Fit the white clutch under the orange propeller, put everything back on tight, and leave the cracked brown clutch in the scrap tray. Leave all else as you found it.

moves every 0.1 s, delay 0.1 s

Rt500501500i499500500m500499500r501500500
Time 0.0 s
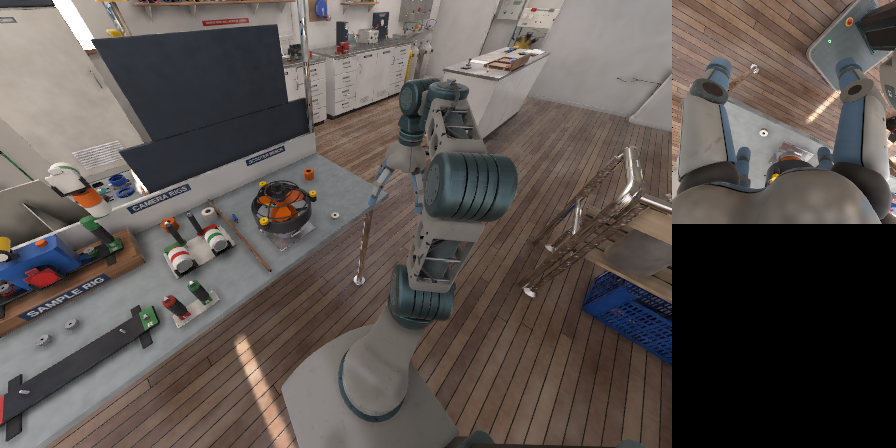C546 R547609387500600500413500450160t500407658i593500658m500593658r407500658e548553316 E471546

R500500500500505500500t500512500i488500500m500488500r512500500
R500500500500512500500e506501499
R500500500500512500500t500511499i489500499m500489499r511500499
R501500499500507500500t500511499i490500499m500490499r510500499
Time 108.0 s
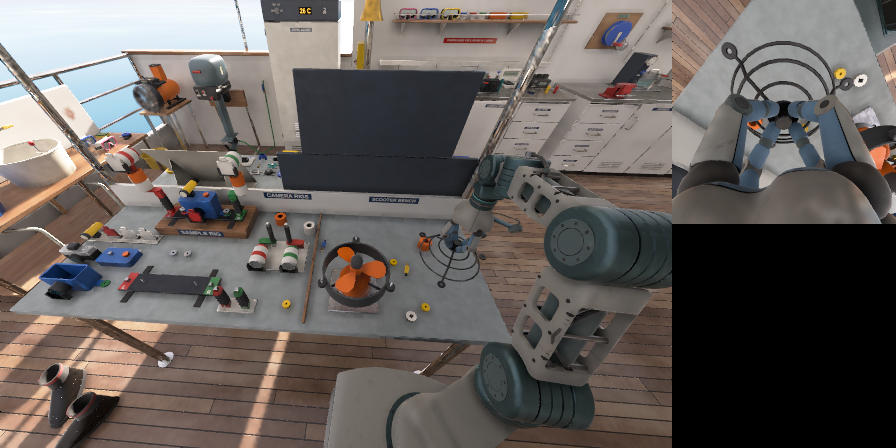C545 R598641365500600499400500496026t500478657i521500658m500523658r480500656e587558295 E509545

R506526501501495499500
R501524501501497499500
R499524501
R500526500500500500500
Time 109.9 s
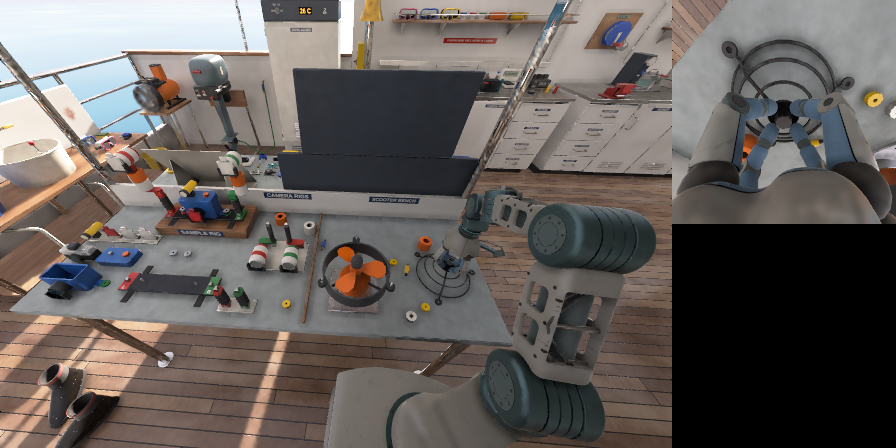C545 R601667366500600500401500489033t500474658i525500657m500525657r475500657e591565305 E509545

Rr499500500
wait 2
R500499500
R500495500
R500491500
R500484500
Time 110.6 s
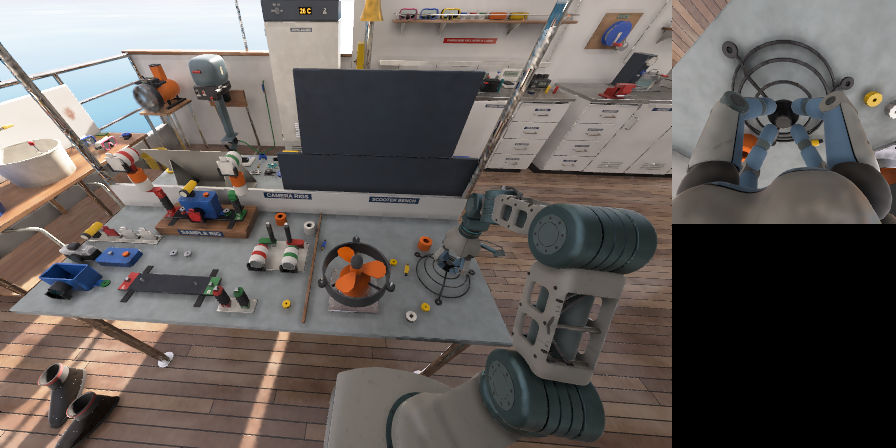C545 R601666366500600500401500489035t500473658i527500657m500527658r473500657e591564304 E509545

R500480500
R500486500
R500495500
hold
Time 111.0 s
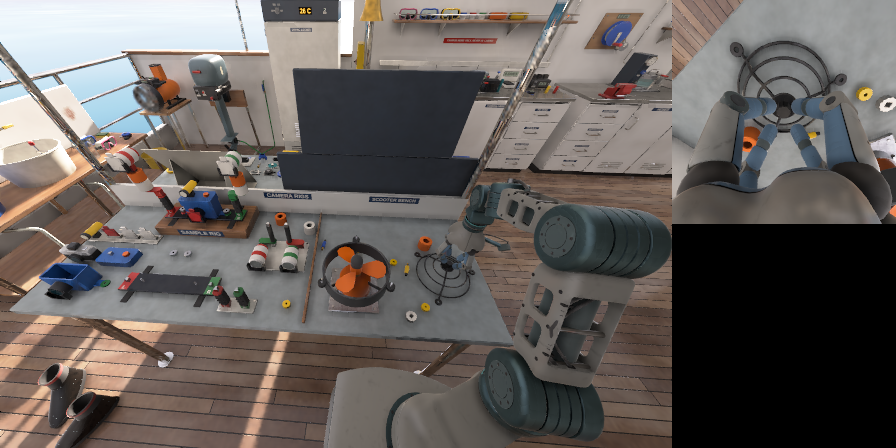C545 R601660366500600500401500489035t500473658i527500657m500527658r473500657e590562302 E509545

hold
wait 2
R499500501
hold
hold
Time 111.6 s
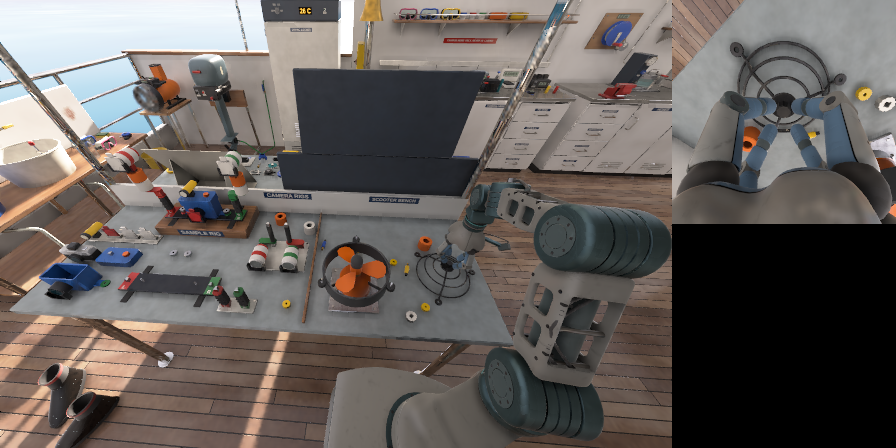C545 R601660366500600500401500489035t500473658i527500657m500527658r473500657e590562302 E509545

hold
R497489499t500493500i507500500m500508500r492500500
R491477498
R474470495i506500500r494500500
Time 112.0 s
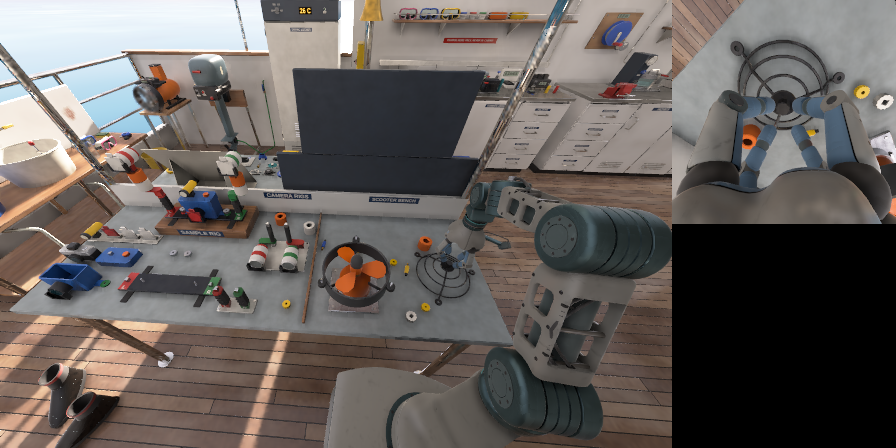C545 R600657366500600500401500489043t500469658i530500657m500530658r469500658e590562301 E509545

R457470492
R444472491
R439474489
R437477488
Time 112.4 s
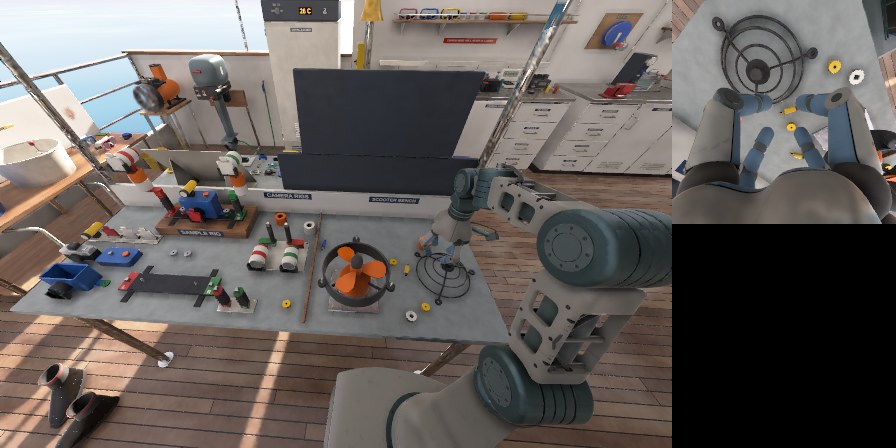C545 R581644362501600501401501489050t500466658i534500657m500535658r466500658e584557294 E509545

R436479488
R435481488
R435482489
R434483489
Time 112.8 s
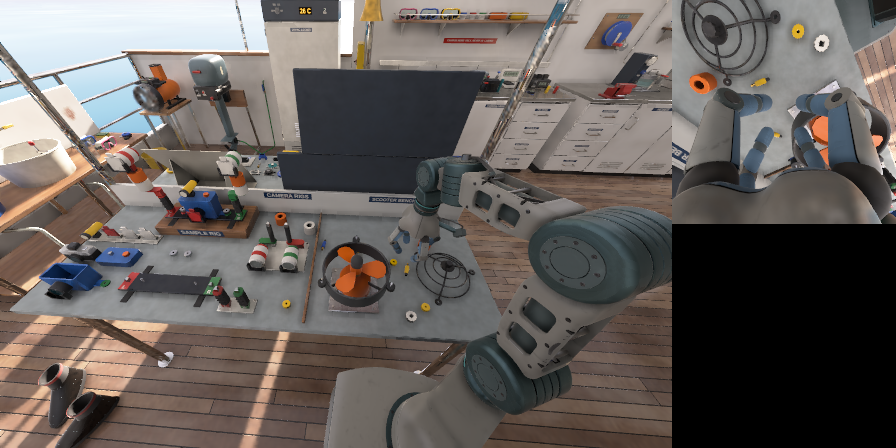C545 R554635357501600501401501489050t500466658i534500657m500535658r466500658e576554290 E509545

R434484489
R436487489
R441493489
R456504492
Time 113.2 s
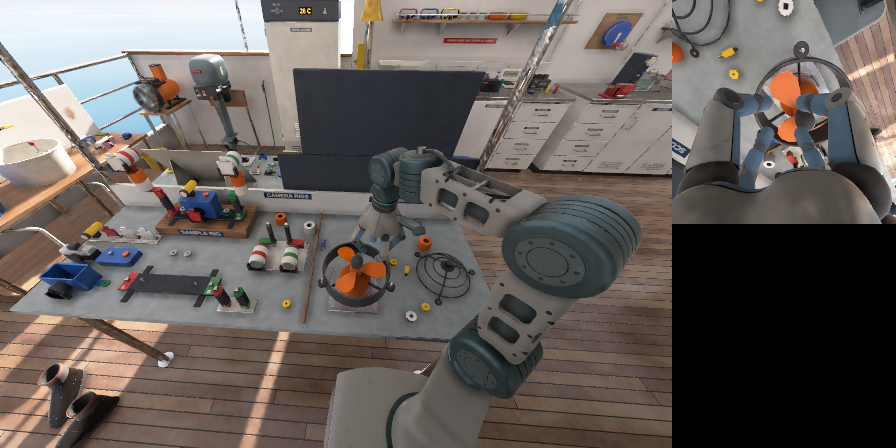C545 R526629352501600501401501489050t500466658i534500657m500535658r466500658e568554293 E509545

R473515495e490506509
R489524498e495506507
R498528499
R500525501
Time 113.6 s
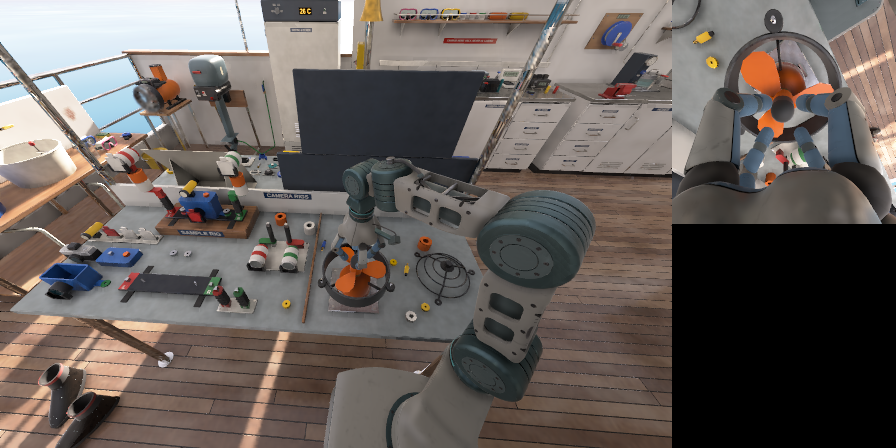C545 R516637350501600500401501489050t500466658i534500657m500535658r466500658e562556297 E509545

R500518501
R501509499
hold
hold
